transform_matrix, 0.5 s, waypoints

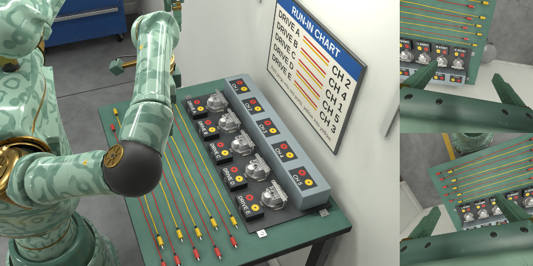R 385 -147 392, 0 0 -100, 0 100 0, 110. L 514 269 380, 0 0 -100, 0 100 0, 110. Base. Camera 262 -857 1052, 20 67 -71, 96 -28 0
right matrix: -1.000 0.000 -0.004 0.385 0.000 1.000 0.001 -0.147 0.004 0.001 -1.000 0.392; gripper: 0.110
left matrix: -1.000 0.000 0.001 0.514 0.000 1.000 -0.001 0.269 -0.001 -0.001 -1.000 0.380; gripper: 0.110
base: 0.000 0.000 0.000

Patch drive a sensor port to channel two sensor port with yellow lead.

right matrix: -1.000 0.000 -0.004 0.384 0.000 1.000 0.000 -0.147 0.004 0.000 -1.000 0.392
left matrix: -1.000 0.000 0.001 0.513 0.000 1.000 -0.001 0.270 -0.001 -0.001 -1.000 0.380
base: 0.049 -0.009 0.047
